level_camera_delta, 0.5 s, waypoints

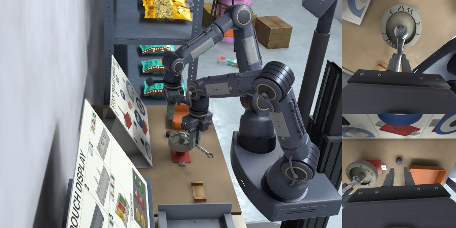R 50 919 1494, 0 100 0, -18 0 98, 26. L 140 931 1319, -1 100 -1, 76 1 65, 13. Camera 1025, 3 52 85, 100 -6 0

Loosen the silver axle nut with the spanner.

R500500500500500500500 L514499521501458500487
